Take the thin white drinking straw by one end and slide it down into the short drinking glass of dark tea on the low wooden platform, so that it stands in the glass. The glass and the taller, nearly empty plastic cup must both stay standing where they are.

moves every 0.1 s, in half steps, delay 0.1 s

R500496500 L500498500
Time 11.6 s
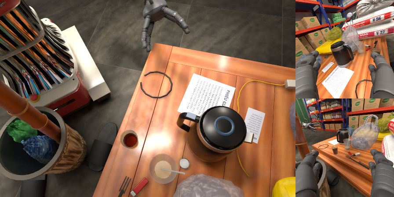C566 R387635228592521533533503406126t518426647i518574647m482574647r482426647e297614282 L506630366527516405408534480126t518574647i518426647m482426647r482574647e432587468

L500498493500498503500t500496500i500504500m500504500r500496500
L500498483501496504500t500493500i500508500m500508500r500492500
R498498501 L498500464500492507500t500490500i500510500m500510500r500490500
L497504447501490512500t500490500i500510500m500510500r500490500
L497506432502486516500t500491500i500510500m500510500r500490500
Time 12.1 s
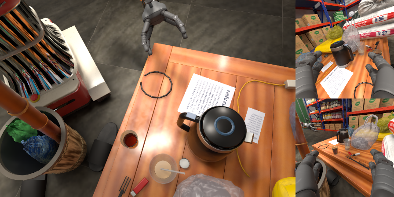C566 R387635228592521533533503406126t518426647i518574647m482574647r482426647e297614282 L506631359531518407408529475111t518563647i518437647m482437647r482563647e434588466

L497508420502484519500t500493500i500511500m500511500r500489500
L495510414501482522500t500495500i500511500m500511500r500489500
L495512411502482523500t500495500i500511500m500511500r500489500
L494510409502480523500t500494500i500511500m500511500r500489500
L495510411504482522500t500493500i500511500m500511500r500489500
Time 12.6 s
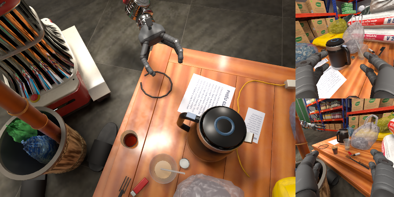C566 R387635228592521533533503406126t518426647i518574647m482574647r482426647e297614282 L506635336541526413409511461085t518553647i518453647m482453647r482547647e447594458

L495508411505482524500t500492500i500512500m500512500r500488500e570526440
L497508410505482526500t500491500i500512500m500512500r500488500e574524432
L498506414508482527500t500491500i500510500m500510500r500490500
L497506417509484526500t500491500i500505500m500505500r500495500
L499504418512486526500t500491500i500503500m500503500r500497500
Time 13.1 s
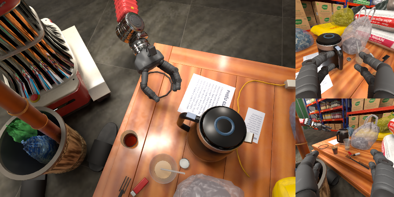C566 R387635228592521533533503406126t518426647i518574647m482574647r482426647e297614282 L505638313547540421416494446056t518540647i518468647m482468647r482532647e464602439

L500504420512486526500t500495500
L504502422514488525500t500495500e546520405
L503502420515488526500t500498499i500503499m500503499r500497499e541516399
L505500426516490525500t500493499i500510498m500510498r500490498
L501500429518492527500t500498500i500501500m500501500r500500499
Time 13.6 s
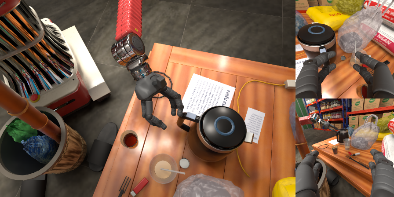C566 R387635228592521533533503406126t518426647i518574647m482574647r482426647e297614282 L506640292544560433425483435045t518532646i518472646m482472646r482528646e474607414

L504502432519494526500t500497500i500503500m500503500r500497500
L505500434518494524500t500501500i500495501m500495501r500505501
L506500435520494523500
L505502441522494523500e513490398
L506500448521494522500e511484404
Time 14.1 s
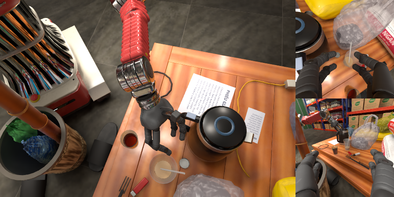C566 R387635228592521533533503406126t518426647i518574647m482574647r482426647e297614282 L507643276532579448434480428045t518531646i518470647m482470647r482530646e478608387

L505500454520494520500e504482412
L504500459516494518500
L503498468514494515500
L502500479510496510500
L501498484506498505500
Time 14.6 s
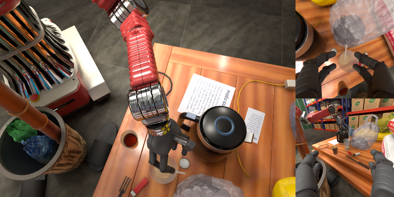C566 R387635228592521533533503406126t518426647i518574647m482574647r482426647e297614282 L508644266522590462440482422045t518531646i518470647m482470647r482530647e478604368

L501498492504500502500
L499496496501500502500
hold
hold
hold
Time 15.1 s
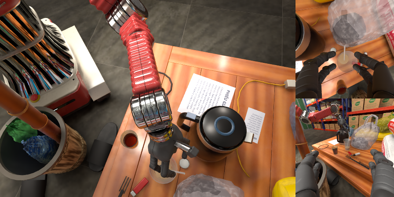C566 R387635228592521533533503406126t518426647i518574647m482574647r482426647e297614282 L508644265521591463440482422045t518531646i518470647m482470647r482530647e478603366

hold
L501494502
hold
hold
L498496501
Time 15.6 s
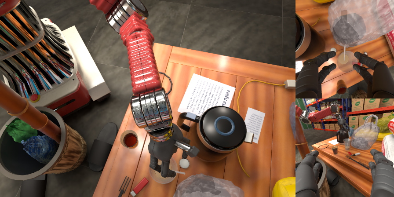C566 R387635228592521533533503406126t518426647i518574647m482574647r482426647e297614282 L508644265521591463440482422045t518531646i518470647m482470647r482530647e478603366

hold
Li500501500m500501500
L502502499t500497500i500504500m500504500r500496500
L502510496t500496500i500505500m500505500r500495500
L503518490t500496500i500505500m500505500r500495500
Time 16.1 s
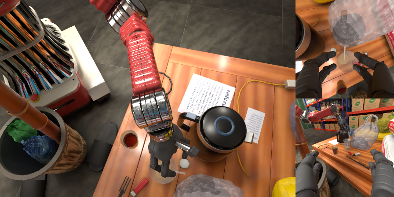C566 R387635228592521533533503406126t518426647i518574647m482574647r482426647e297614282 L508645265521591463440482422040t518529646i518472647m482472647r482528647e477603366

L506526488t500496500i500505500m500505500r500495500
L507528490t500496500i500505500m500505500r500495500
L507528490t500496500i500505500m500505500r500495500
L504524489t500496500i500505500m500505500r500495500
L504520489t500496500i500505500m500505500r500495500
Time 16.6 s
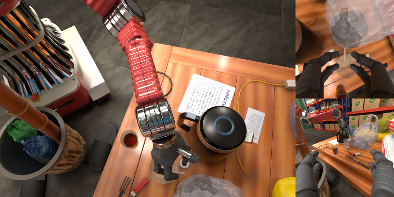C566 R387635228592521533533503406126t518426647i518574647m482574647r482426647e297614282 L510652262521591463440482422029t518523646i518479647m482479647r482522646e476604363

L504516492t500496500i500505500m500505500r500495500
L504514495t500496500i500505500m500505500r500495500
L502512496t500496500i500505500m500505500r500495500
L502508496t500496500i500505500m500505500r500495500
Lt500496500i500505500m500505500r500495500
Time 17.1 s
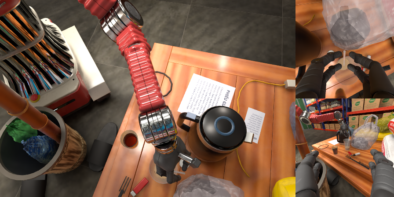C566 R387635228592521533533503406126t518426647i518574647m482574647r482426647e297614282 L511657260521591463440482422014t518517646i518486647m482486647r482514647e474604360

L500500500t500496500i500505500m500505500r500495500
Lt500496500i500505500m500505500r500495500
Lt500496500i500505500m500505500r500495500
Lt500496500i500505500m500505500r500495500
Lt500498500i500501500r500496500
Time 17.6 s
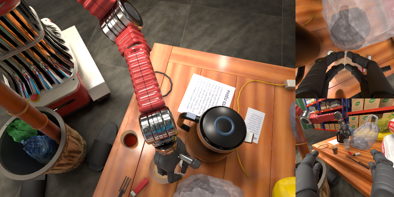C566 R387635228592521533533503406126t518426647i518574647m482574647r482426647e297614282 L511657260521591463440482422003t518512647i518492647m482493647r482507647e474604360

L501496502t500497498i500506497m500505497r500495497
Lt500494497i500511494m500510495r500491495
Lt500492496i500514493m500513493r500487493
L500486500r500488494
L502470499t500491497r500488494
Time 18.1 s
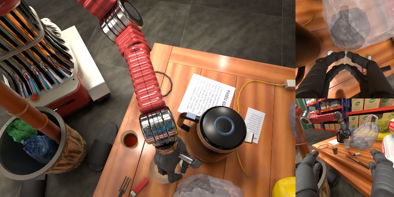C566 R387635228592521533533503406126t518426647i518574647m482574647r482426647e297614282 L511657260521591463440482422001t518511646i518494646m482495646r482506646e474604360

L503450498e516484498
L504432499
L506418498502500499500
L503414498502502499500
L503412498
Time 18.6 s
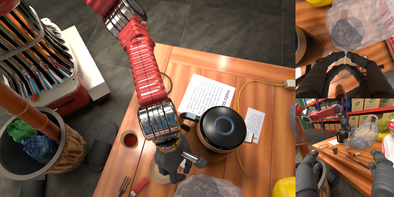C566 R387635228592521533533503406126t518426647i518574647m482574647r482426647e297614282 L512640259521591464440483422001t518510646i518494646m482495646r482506646e478599359

L500410497500504497500
L488412504500506497500e520474497
L472418519502508496500
L454428535502508496500
L436444548502508496500
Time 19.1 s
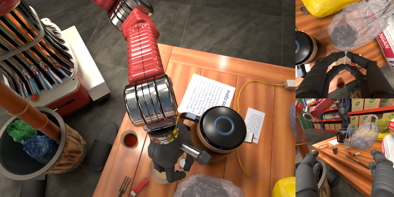C566 R387635228592521533533503406126t518426647i518574647m482574647r482426647e297614282 L507619262522590463435485425001t518510646i518494646m482495646r482506646e482595360

L426468558502508496500
L421490562502508496500e500524550
L423514561502506496500e497528552
L429534556502506496500
L445550544
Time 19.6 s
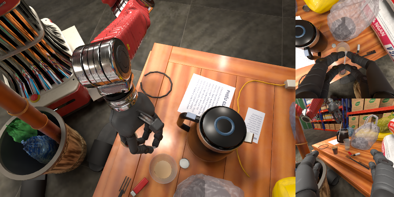C566 R387635228592521533533503406126t518426647i518574647m482574647r482426647e297614282 L488618277524590463430489429001t518510646i518494646m482495646r482506646e482601373

L465552526502504499500
L482544513
L490536507
L498520504
hold
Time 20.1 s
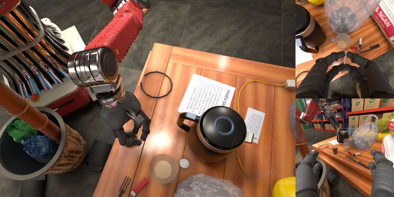C566 R387635228592521533533503406126t518426647i518574647m482574647r482426647e297614282 L483629281524590463429490430001t518510646i518494646m482495646r482506646e479606379

hold
L498498501
L496510501
L492524503
L491540504e492510516
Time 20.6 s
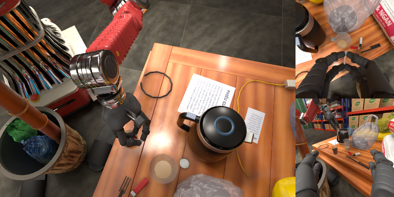C566 R387635228592521533533503406126t518426647i518574647m482574647r482426647e297614282 L482632281524590463429490430001t518510646i518494646m482495646r482506646e478607380

L488552507499500498500e488512521
L486560508e485516524
L486558508
L488554507
L489546508
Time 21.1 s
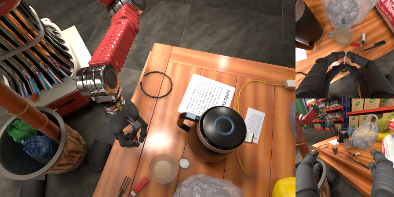C566 R387635228592521533533503406126t518426647i518574647m482574647r482426647e297614282 L479647283524590463429490430001t518510646i518494646m482495646r482506646e474611385

L492538506
L492532506t500491496i500512495
L495522504
L495516504
hold
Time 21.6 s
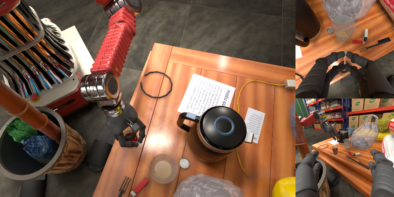C566 R387635228592521533533503406126t518426647i518574647m482574647r482426647e297614282 L478656284524589463429490430001t518510646i518493647m482495646r482506646e471613387

L498500501
hold
hold
L502496499t500494497i500509496m500509496r500491496
L505496496t500498499i500503499m500503499r500497499
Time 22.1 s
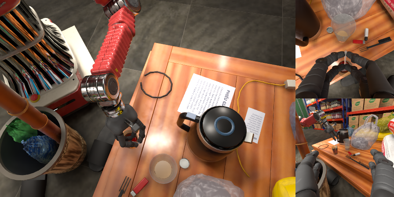C566 R387635228592521533533503406126t518426647i518574647m482574647r482426647e297614282 L478656284524589463429490430001t518510646i518493647m482495646r482506646e471614387

L505496496t500501500i500499500m500499500r500501500
L504494499
L499482506t500501500i500499500m500499500r500501500e510492503
L494466512t500501500
L486448521t500503500i500497500m500497500r500503500
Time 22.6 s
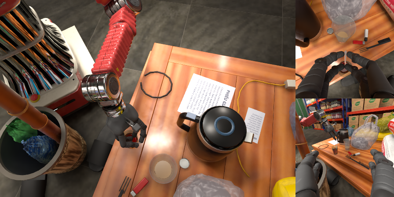C566 R387635228592521533533503406126t518426647i518574647m482574647r482426647e297614282 L478653284524589462429490430005t518512646i518491647m482493647r482508646e473612388

L480434527t500506500i500492500m500492500r500508500
L478420531t500510500i500488500m500488500r500512500
L478416531t500511500i500487499m500486500r500514500e520484503
L480424527t500512500i500487499m500486500r500514500
L484438522t500512500i500488500m500487500r500513500
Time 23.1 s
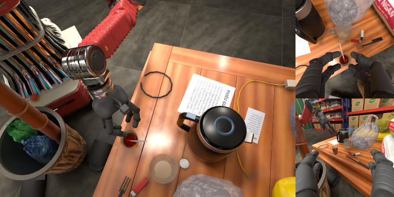C566 R387635228592521533533503406126t518426647i518574647m482574647r482426647e297614282 L473635292524589462429490430031t518525646i518478646m482478646r482522646e476609389

L488454517t500507500
L493468510
L496482505t500499500
Lm500499500
hold
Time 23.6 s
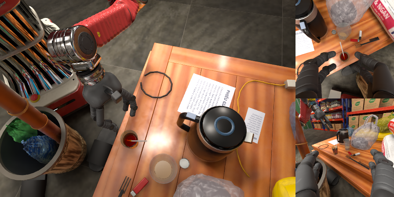C566 R387635228592521533533503406126t518426647i518574647m482574647r482426647e297614282 L471628294524589462429490430046t518531646i518470647m482469647r482531646e477609389

hold
hold
hold
hold
hold
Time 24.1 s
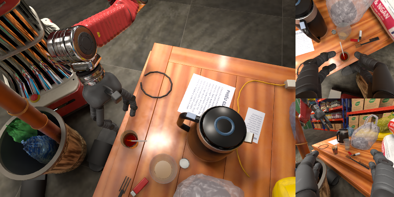C566 R387635228592521533533503406126t518426647i518574647m482574647r482426647e297614282 L471628294524589462429490430045t518531646i518470647m482469647r482531646e477609388

hold
hold
hold
hold
hold
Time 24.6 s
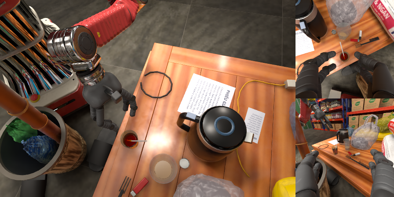C566 R387635228592521533533503406126t518426647i518574647m482574647r482426647e297614282 L471628294524589462429490430045t518531646i518470647m482469647r482531646e477609388

done
